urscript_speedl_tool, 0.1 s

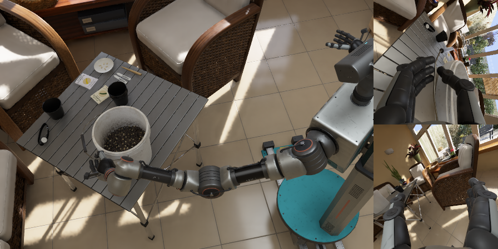R 618 1395 1357, -83 7 56, 54 39 75, 126, tips 0 -75 145, 23 74 147, 0 74 147, -23 74 147. L -471 1387 743, -57 44 69, 15 -77 62, 4, tips 0 12 145, 23 -10 146, 0 -10 146, -23 -10 146. Camera 1609, -6 84 54, 100 7 0

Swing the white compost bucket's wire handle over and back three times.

speedl(in_tool([0.000, 0.000, 0.000, 0.00, 0.00, 0.00]), a=5) # right
rq_move(0) # right
set_thumb([0.000, 0.000, 0.000]) # right
set_index([0.000, 0.000, 0.000]) # right
set_middle([0.000, 0.000, 0.000]) # right
set_ring([0.000, 0.000, 0.000]) # right
speedl(in_tool([0.051, 0.200, -0.111, -0.43, 0.03, 1.33]), a=5) # left
rq_move(249) # left
set_thumb([0.000, 0.000, 0.000]) # left
set_index([0.000, 0.000, 0.000]) # left
set_middle([0.000, 0.000, 0.000]) # left
set_ring([0.000, 0.000, 0.000]) # left
